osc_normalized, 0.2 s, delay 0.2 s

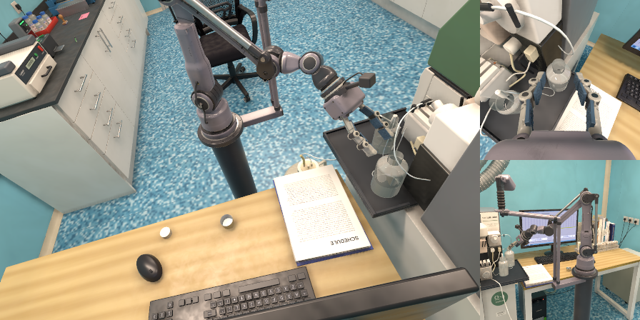R 342 366 1010, 69 39 -61, 50 -87 1, 54. Camera 711 71 1506, -66 -4 -75, 19 96 -22

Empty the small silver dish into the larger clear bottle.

[0.066, 0.048, -0.037, 0.013, -0.023, -0.082, -0.03]
